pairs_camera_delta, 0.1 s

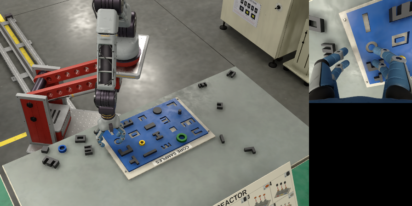R -192 158 1839, -1 72 69, 95 -21 22, 59, tips 18 -37 146, 18 38 146, -18 38 146, -18 -38 146. Base. Camera 1443, 1 -72 -69

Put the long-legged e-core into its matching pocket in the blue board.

position x=-59 y=+11 z=-10 rotation rx=-0.1 ry=+2.7 rz=+2.8 grip=+1 thumb thumb_x=+0 thumb_y=+0 thumb_z=+0 index index_x=+0 index_y=+0 index_z=+0 middle middle_x=+0 middle_y=+0 middle_z=+0 ring ring_x=+0 ring_y=+0 ring_z=+0 | base forward=+0 left=+0 turn_left=+0.0
